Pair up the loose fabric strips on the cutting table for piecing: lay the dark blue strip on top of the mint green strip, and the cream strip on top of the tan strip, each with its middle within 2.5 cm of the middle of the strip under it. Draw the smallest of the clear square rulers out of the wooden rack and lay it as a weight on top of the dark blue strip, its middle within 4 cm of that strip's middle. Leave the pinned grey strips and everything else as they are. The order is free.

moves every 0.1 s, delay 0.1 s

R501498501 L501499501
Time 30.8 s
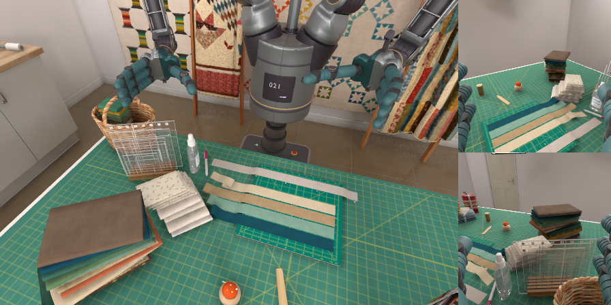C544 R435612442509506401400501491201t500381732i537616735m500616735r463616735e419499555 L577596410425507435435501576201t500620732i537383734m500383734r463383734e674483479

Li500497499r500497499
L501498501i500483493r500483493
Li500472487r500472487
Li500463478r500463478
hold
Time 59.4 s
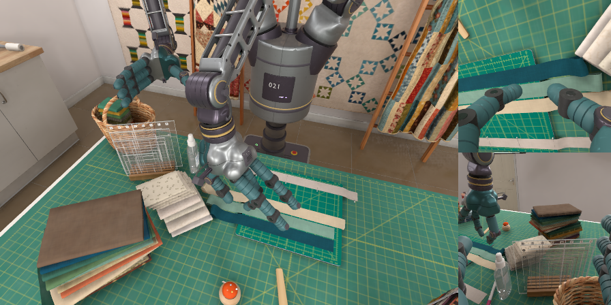C544 R434612443509506401400501491201t500381732i537616735m500616735r463616735e420498555 L501658362520597487419524554040t500535732i537336707m500467735r463336707e535524462

L499501500
L496505499
L491512498500499500500
L488516498
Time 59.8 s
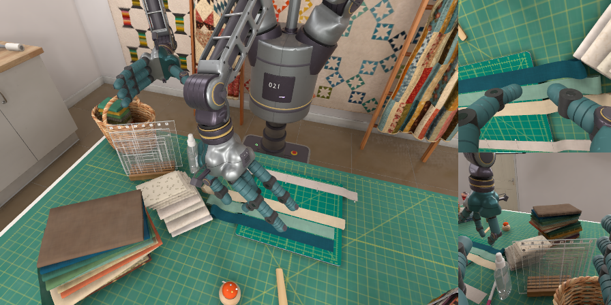C544 R434612443509506401400501491201t500381732i537616735m500616735r463616735e420498555 L500660362520597487419524553040t500535732i537336707m500467735r463336707e534526462

L488517499
L492515499
L497512500
L500509500
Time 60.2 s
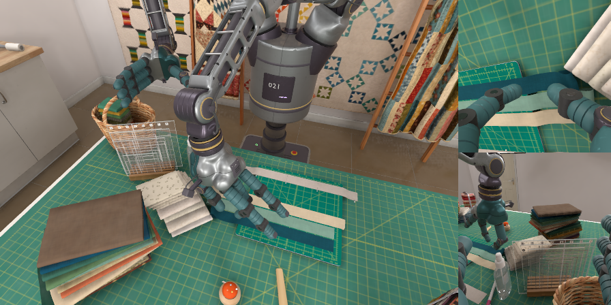C544 R434612442509507401400502491201t500381732i537616735m500616735r463616735e420498555 L495667361521597487419525553040t500535732i537336707m500467735r463336707e532537459

L501506501
L501503501
hold
hold
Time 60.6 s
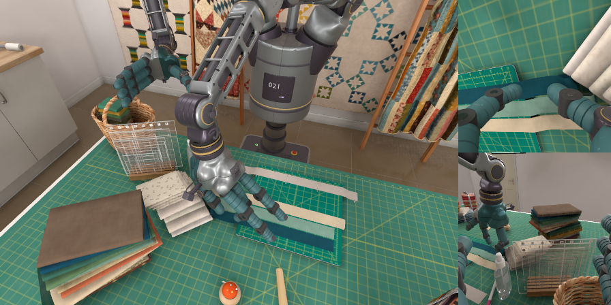C544 R434612443509506401400501491201t500381732i537616735m500616735r463616735e420498555 L494671361520597487419524553040t500535732i537336707m500467735r463336707e532539459

hold
L501499501
L501501501
L502504501
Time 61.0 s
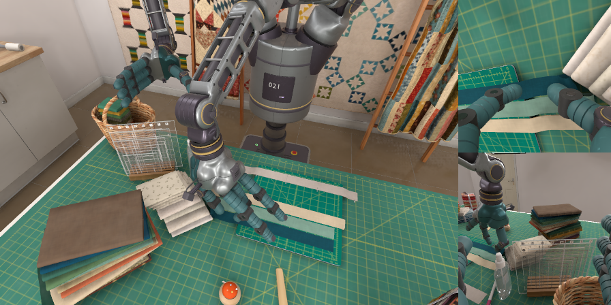C544 R434612443509506401400501491201t500381732i537616735m500616735r463616735e420498555 L494671361520597487419524553040t500535732i537336707m500467735r463336707e532539459

L502504500
L502504501
L502505501
hold
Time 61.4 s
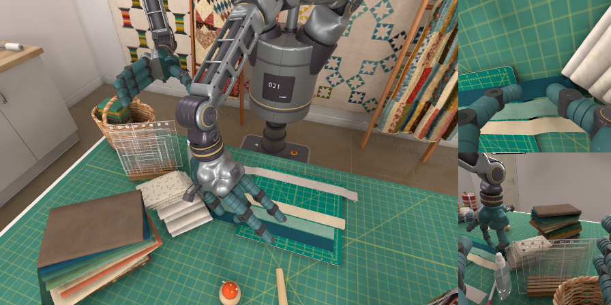C544 R435612443509506401400501491201t500381732i537616735m500616735r463616735e420498555 L494672361520597487419524553038t500534731i537336707m500467735r463336707e532541459

L503504500499500499500t500503501
hold
hold
L505504499t500504502
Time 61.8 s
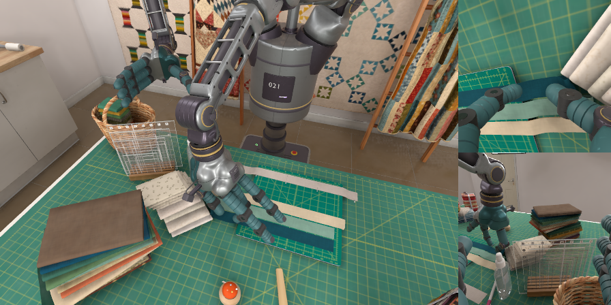C544 R435612443509506401400501491201t500381732i537616735m500616735r463616735e420498555 L494672361520597487419524553037t500533731i537336707m500467735r463336707e532541459

L508504498t500505502
L511505498
L513506497
L515506497
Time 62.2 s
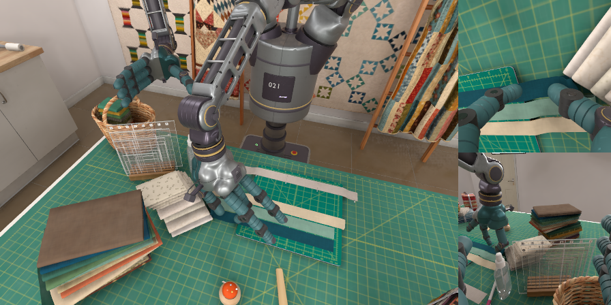C544 R434612443509506401400502491201t500381732i537616735m500616735r463616735e420498555 L495672360519597487419523554041t500537732i537336707m500467735r463336707e532540458

L516506497
L517507497t500498500
L517507498t500496500
L516507498t500494500
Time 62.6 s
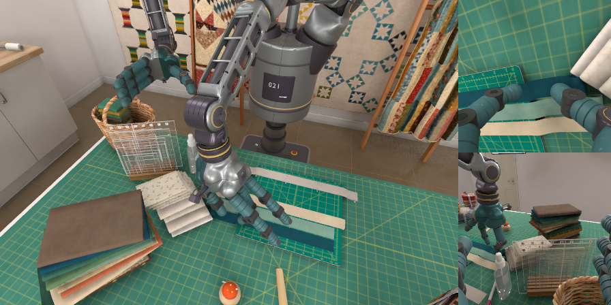C544 R434612443509506401400501491201t500381732i537616735m500616735r463616735e420498555 L498672359517598487418522553045t500541733i537336707m500467735r463336707e534537457

L513506499t500493500
L511506500t500492499
L510506500t500493499
Lt500493499
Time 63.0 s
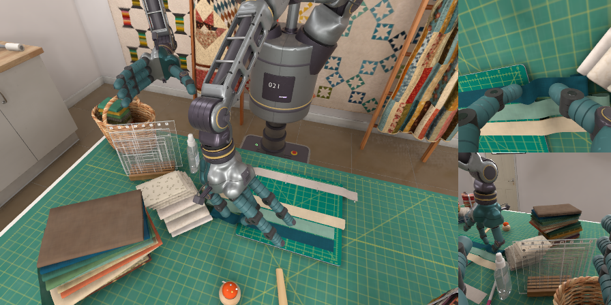C544 R434612443509506401400502491201t500381732i537616735m500616735r463616735e420498555 L500672358518598487418522553042t500537732i537336707m500467735r463336707e535536457

L509505500
L509505500t500494499
L510505499
hold
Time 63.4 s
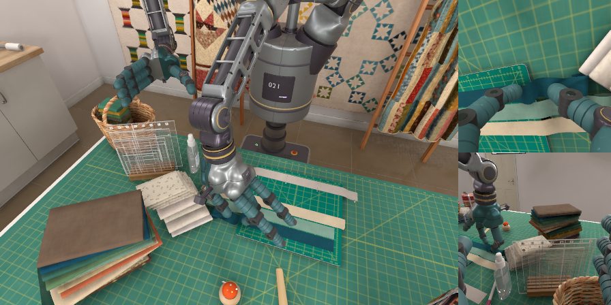C544 R434612443509506401400502491201t500381732i537616735m500616735r463616735e420498555 L501672358518597487418522553040t500536732i537336707m500467735r463336707e535536457

L510506499
Lt500495499
L509505500
L510505500
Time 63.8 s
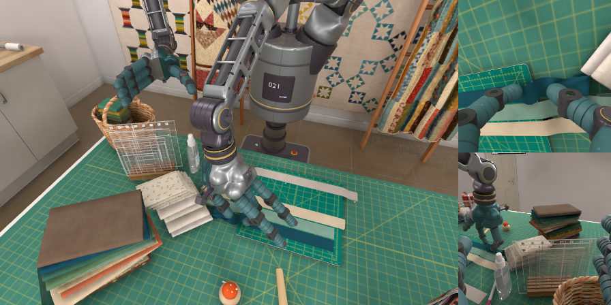C544 R434612443509506401400501491201t500381732i537616735m500616735r463616735e420498555 L501672358518597487418522553039t500534732i537336707m500467735r463336707e535536457

L510506499
Lt500497500
L510505499
L510506499
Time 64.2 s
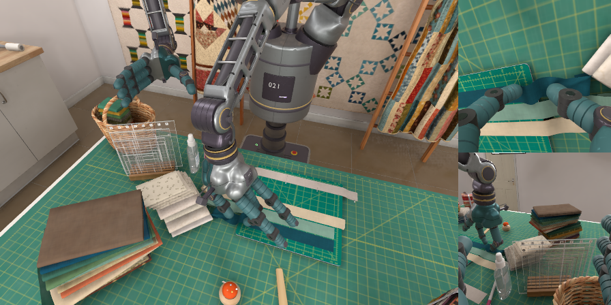C544 R434612443509506401400502491201t500381732i537616735m500616735r463616735e420498555 L502672358518597487418522553039t500535732i537336707m500467735r463336707e535536456

L510506499t500497500
L510506500
L510506500
L510506500
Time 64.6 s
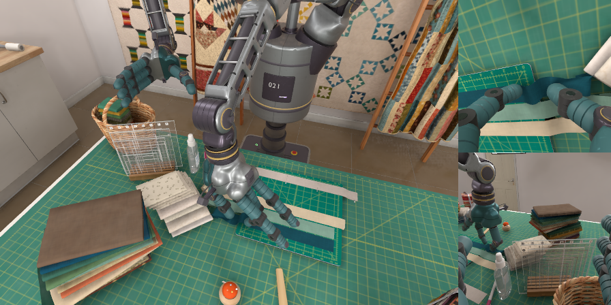C544 R434612443509506401400502491201t500381732i537616735m500616735r463616735e420498555 L502672358518598487418522553039t500535732i537336707m500467735r463336707e536536456

L511506499t500497499
L511507499
L511507500
L510506500
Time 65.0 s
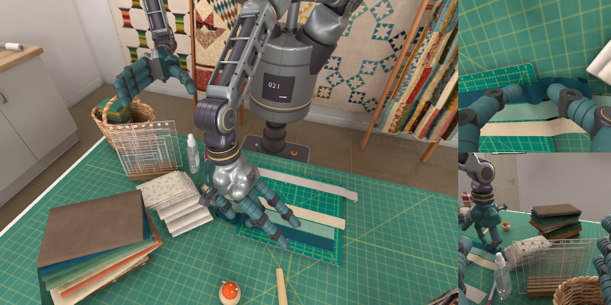C544 R434612443509506401400501491201t500381732i537616735m500616735r463616735e420498555 L503672357518598487418522553039t500535731i537336707m500467735r463336707e536535456

hold
L509506500
L509506500
L510506500t500498500
hold
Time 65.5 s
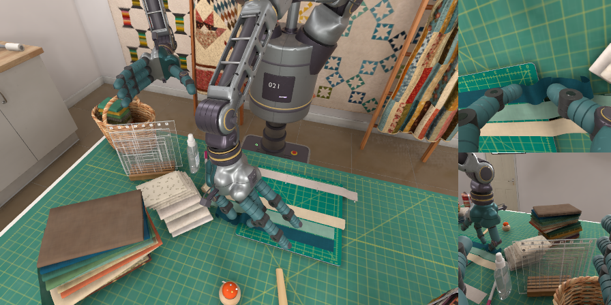C544 R434612443509506401400502491201t500381732i537616735m500616735r463616735e420498555 L504672357518597487418522553039t500535731i537336707m500467735r463336707e536535456

L510506500t500498501
hold
L509507500
hold
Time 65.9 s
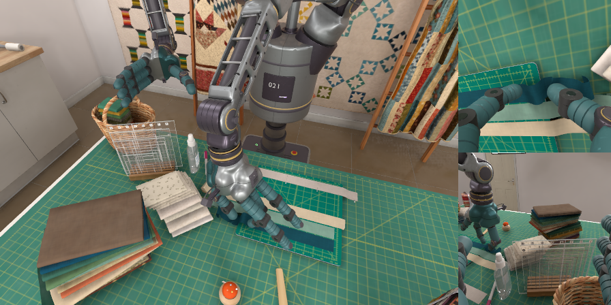C544 R434612443509506401400501491201t500381732i537616735m500616735r463616735e420498555 L505672357518597487418522553040t500536732i537336707m500467735r463336707e537535456

hold
L510508500502500499500t500498500m500502500
L510508499504500501500t500497499i500501501m500503499r500501500
L510507500t500495499i500506505m500507498r500504503
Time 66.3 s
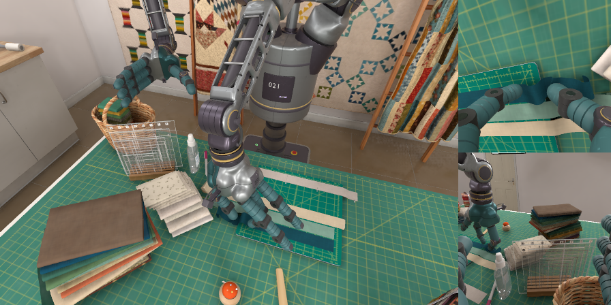C544 R434612443509506401400502491201t500381732i537616735m500616735r463616735e420498555 L505672356515598490418518554038t500535732i537336707m500469734r463337707e539536453

L508506502t500494498i500510508m500508497r500510508
L506506503499500496500t500491498i500510508m500510497r500510508
L505505503498500496500t500494499i500510508m500505499r500510508
L505504502498500496500t500494499i500510507m500505499r500510507
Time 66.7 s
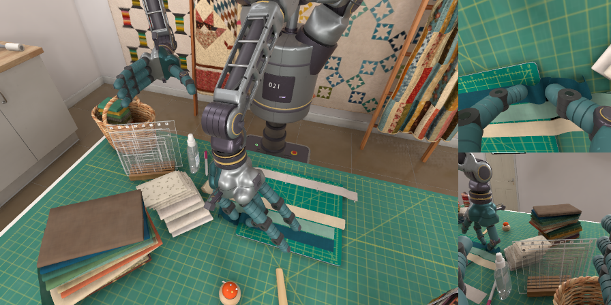C544 R434612443509506401400501491201t500381732i537616735m500616735r463616735e420498555 L505673357516598491418518554025t500531730i537346715m500478731r463346715e540536453

L505504502498500495500t500496500i500511507m500501501r500511507
L504504502498500495500t500494499i500511507m500505499r500511507
L504504502498501496500t500496500i500511507m500501500r500511507
L504504502498501496500t500494500i500511506m500505499r500511506
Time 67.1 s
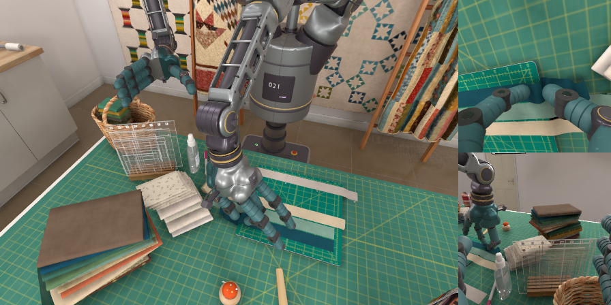C544 R434612443509506401400502491201t500381732i537616735m500616735r463616735e420498555 L505673357519597488419523554016t500526729i537361725m500482731r463360724e536537456

L505504502498500495500i500511506m500504499r500511506
L504504503497499495500t500495500i500510505m500504499r500511505
L504504503497500495500t500496499i500508504m500504499r500508504
Lt500496500
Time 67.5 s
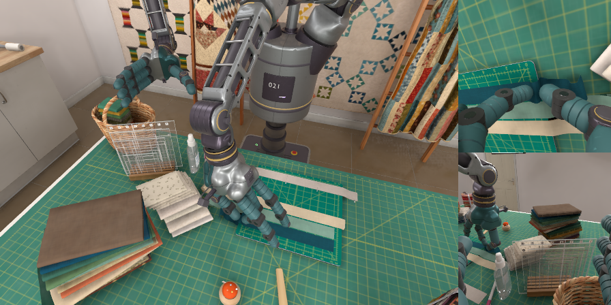C544 R434612443509506401400502491201t500381732i537616735m500616735r463616735e420498555 L504673358524596485420528553007t500521729i537373731m500486730r463374731e533538458

L505503501499500497500t500497500m500503500
Lt500497500m500502500
Lm500502500
Lt500497500m500503500
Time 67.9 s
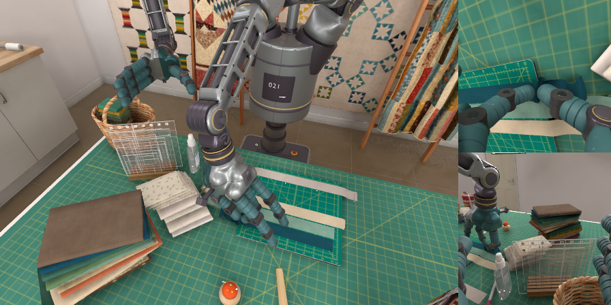C544 R434612443509506401400501491201t500381732i537616735m500616735r463616735e420498555 L504674358525596484420529553002t500519728i537375732m500489730r463375732e532539459

hold
hold
Lt500497500m500503499
Lt500496500
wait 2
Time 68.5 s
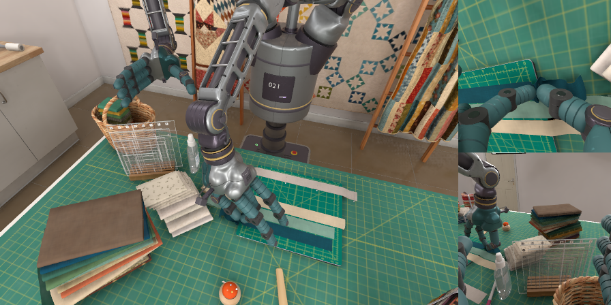C544 R434612443509506401400502491201t500381732i537616735m500616735r463616735e420498555 L504673358525596484420530553000t500518729i537375732m500490731r463375732e532539459

Lm500504499
Lt500496499
hold
L506502500
L506500500m500505498
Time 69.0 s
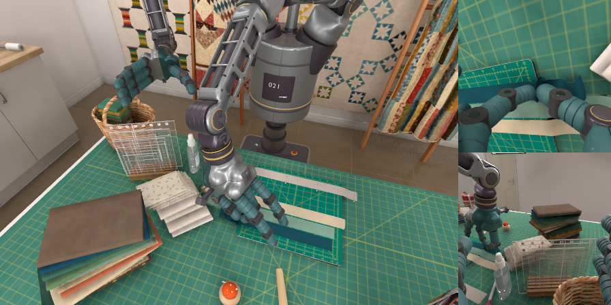C544 R434612443509506401400502491201t500381732i537616735m500616735r463616735e420498555 L504673358525596484420529553000t500518729i537375732m500489731r463375732e532538459

L506496500
L506491500t500495499
L510483498500499500500
L514475497499498501500
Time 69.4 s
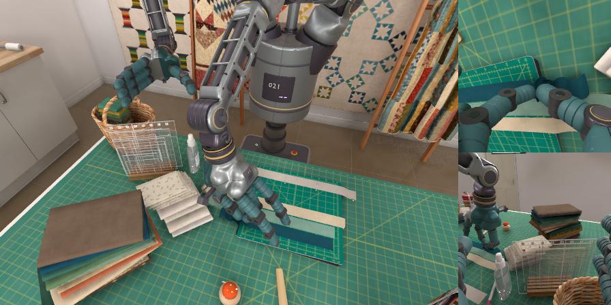C544 R435612442509506401400502491201t500381732i537616735m500616735r463616735e420498555 L507670358526595484420530552000t500517730i537375732m500489731r463375732e533535459

L522469495499496502500t500495499m500506498
R502498501 L529464493499495503500
L536461490500495503500
L538459490500494503500t500495498
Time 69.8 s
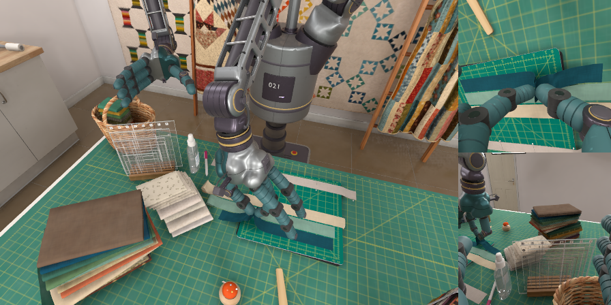C544 R434612443510506401400502491201t500381732i537616735m500616735r463616735e420498555 L516658355523596484417528547000t500516730i537375732m500489732r463376732e537524460

L538459489500494503500m500507497
R501498501 L537459489500495502500
L537459490500496501500
L536459490500497501500t500495498
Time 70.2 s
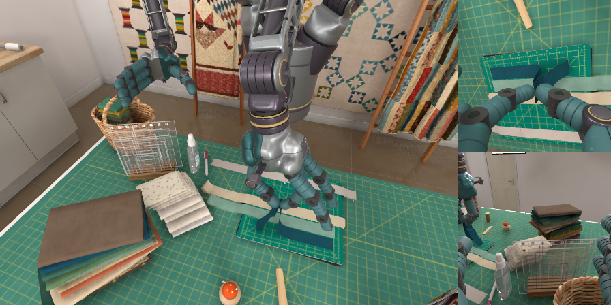C544 R435612442509506401400502491201t500381732i537616735m500616735r463616735e420498555 L533639349519597484412524540000t500516730i537375732m500489732r463375732e550506459

L536458490500497501500
L537458490
L536459490501498500500
L535459489500498500500
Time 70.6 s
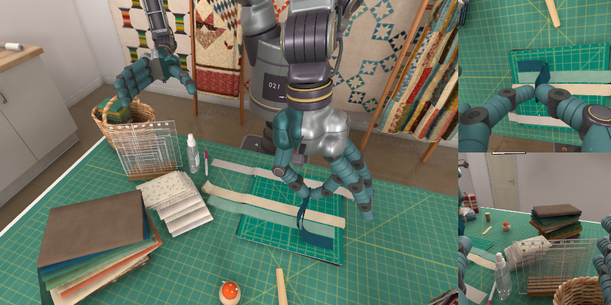C544 R435612443510506401400502491201t500381732i537616735m500616735r463616735e420498555 L548621344518597484410522537000t500516730i537375732m500489732r463375732e561496459

L536459490500498500500
L537459490500498500500
L534462491
L529466492500499500500
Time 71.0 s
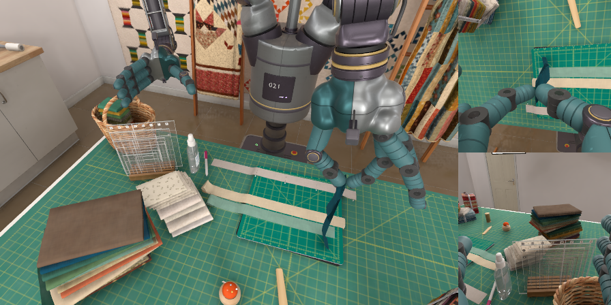C544 R435612443509506401400501491201t500381732i537616735m500616735r463616735e420498555 L563604340517597484409522535000t500516730i537375732m500488732r463375732e571489460

L522475495
L514483498500499500500
L507491501
L504496504
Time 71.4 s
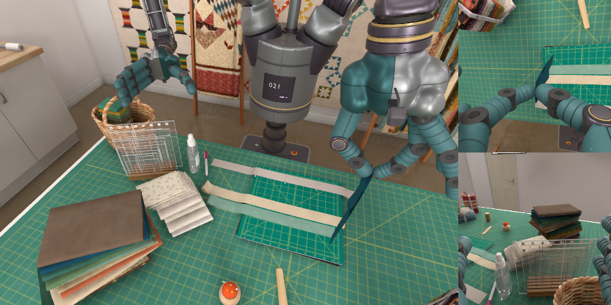C544 R435612443509506401400502491201t500381732i537616735m500616735r463616735e420498555 L569596338516597484408521534000t500516730i537375732m500488732r463375732e575487460

L502499507
L501498508
L501497510
L501498512
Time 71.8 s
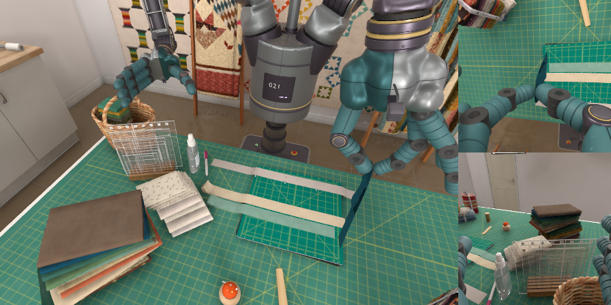C544 R434612442509506401400501491201t500381732i537616735m500616735r463616735e420498555 L569596341517597484408521534000t500516730i537375732m500488732r463375732e576484462

L501498512
L501498512501500500500
L501497511
L501498509
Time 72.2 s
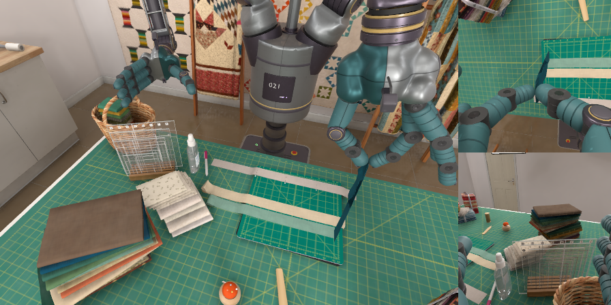C544 R434612443509506401400502491201t500381732i537616735m500616735r463616735e420498555 L569596345517597484408521534000t500516730i537375732m500488732r463375732e576481465

L501498508
L501498507
L501498505
L502499503
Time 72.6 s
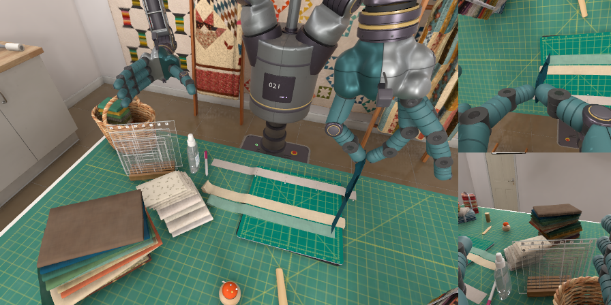C544 R434612443509506401400502491201t500381732i537616735m500616735r463616735e420498555 L569596348517597484409521534000t500516730i537375732m500488732r463375732e576479468

hold
hold
L502498501
hold
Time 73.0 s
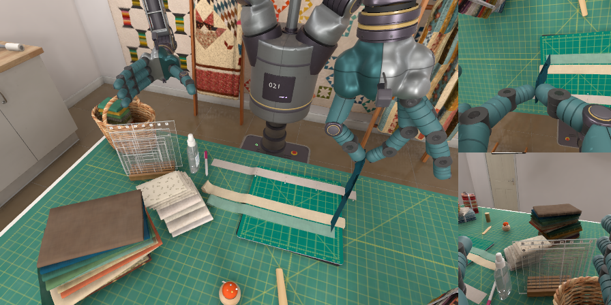C544 R434612442509506401400501491201t500381732i537616735m500616735r463616735e420498555 L569596349517597485408521534000t500516730i537375732m500488732r463375732e576479468

hold
hold
hold
hold
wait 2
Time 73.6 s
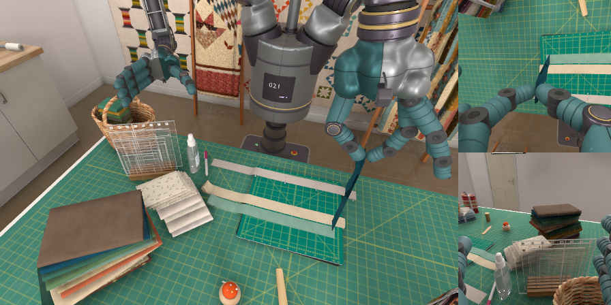C544 R434612442509506401400501491201t500381732i537616735m500616735r463616735e420498555 L569596349517597485408521534000t500516730i537375732m500489732r463375732e576479468

hold
hold
hold
hold
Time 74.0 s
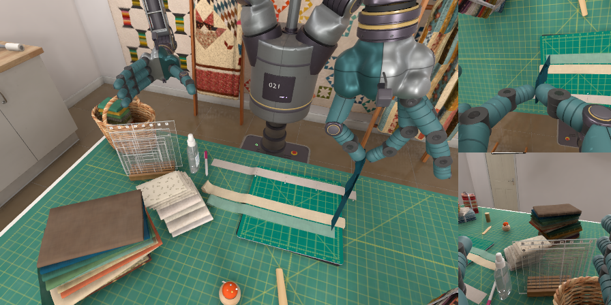C544 R434612443509506401400502491201t500381732i537616735m500616735r463616735e420498555 L569596349517597485408521534000t500516730i537375732m500489732r463375732e576479468

hold
hold
hold
hold
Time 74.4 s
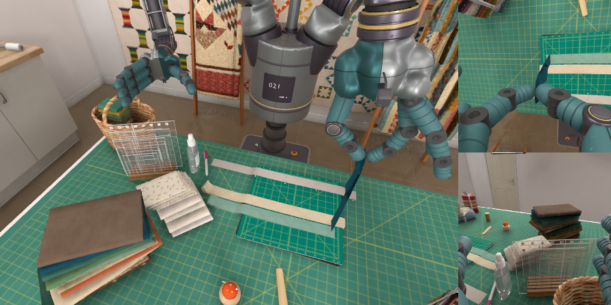C544 R434612443509506401400501491201t500381732i537616735m500616735r463616735e420498555 L569596349517597485408521534000t500516730i537375732m500489732r463375732e576479468

hold
hold
hold
hold
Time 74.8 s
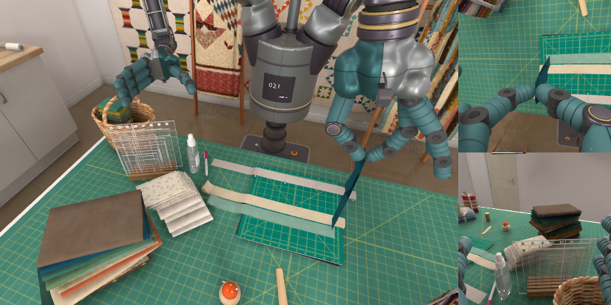C544 R434612443509506401400501491201t500381732i537616735m500616735r463616735e420498555 L569596349517597485408521534000t500516730i537375732m500489732r463375732e576479468

hold
hold
hold
hold
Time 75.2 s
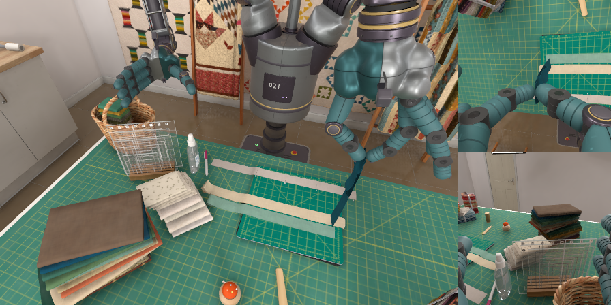C544 R434612443509506401400501491201t500381732i537616735m500616735r463616735e420498555 L569596349517597485408521534000t500516730i537375732m500488732r463375732e576479468

hold
hold
hold
hold
